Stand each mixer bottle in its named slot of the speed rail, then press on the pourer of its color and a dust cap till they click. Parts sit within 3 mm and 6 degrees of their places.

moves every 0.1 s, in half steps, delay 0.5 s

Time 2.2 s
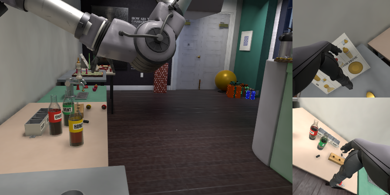C515 R444542556500600500400500490096t515488623i526605624m505606625r484606622l460602603e537473600 L400527348500600500600500510096t515512623i526395624m505394625r484394622l460398603e497507372

B494489422
B494488419
B493488414
B493488414
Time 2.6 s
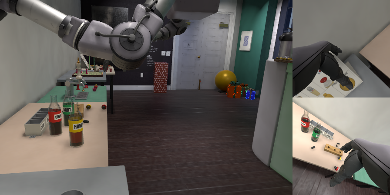C515 R463542575500600500400500508096t515488623i526605624m505606625r484606622l460602603e561473602 L383527377500600500600500492096t515512623i526395624m505394625r484394622l460398603e482507384

B493488415
B493488416
B493488417
B494489419
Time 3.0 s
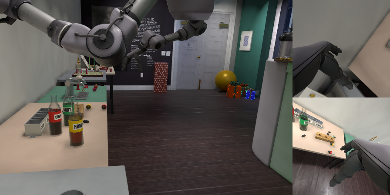C515 R492542594500600500405500531096t515488623i526605624m505606625r484606622l460602603e594473598 L369527421500600500595500469096t515512623i526395624m505394625r484394622l460398603e467507404

B495490426
B495490431
B495491437
B496492444
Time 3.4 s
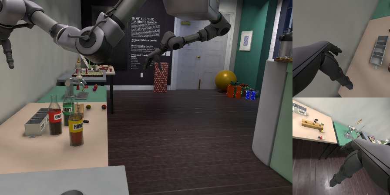C515 R527542606500600500415500553096t515488623i526605624m505606625r484606622l460602603e627473585 L365527468500600500585500447096t515512623i526395624m505394625r484394622l460398603e456507428

B496493452
B497494461
B498495469
B499497478
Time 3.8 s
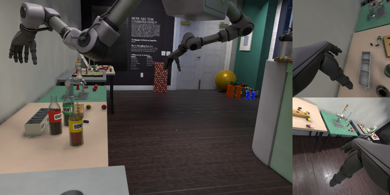C515 R557542610500600500428500569096t515488623i526605624m505606625r484606622l460602603e651473569 L371527507500600500572500431096t515512623i526395624m505394625r484394622l460398603e452507450

B499499488
hold
hold
hold
